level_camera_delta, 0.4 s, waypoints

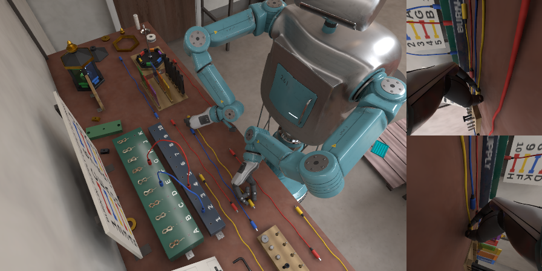R -65 878 672, -41 64 65, -86 -3 -51, 6, tips 14 31 125, 15 61 126, 7 43 74. L 148 878 316, 36 64 -68, 87 3 49, 7, tips 14 -30 125, 15 -62 126, 7 -43 74. Base. Camera 890, -1 83 56, 100 2 0

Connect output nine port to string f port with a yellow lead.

R499499500501500499494t501504499i500493499m500500500 L500501500501501499493t501493500i502508500m500500499 B499500500
